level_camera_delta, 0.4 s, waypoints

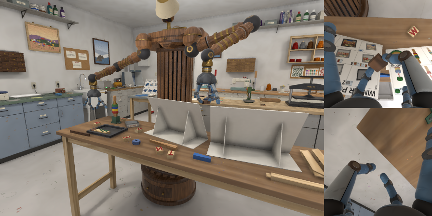R -645 329 1589, 0 100 -1, -45 0 -89, 25, tips 0 -22 179, 146 0 158, 0 22 179, -146 0 158. L 285 174 1087, 1 100 0, 95 -1 31, 41, tips 0 30 179, 135 0 166, 0 -30 179, -135 0 166. Base. Camera 1236, 0 20 98, 100 0 0

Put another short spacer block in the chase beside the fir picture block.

R500500500500500500499i500500500m500500500r500500500 L382475525501489501485t500497498i500500501m500504499r500500500 B500500500
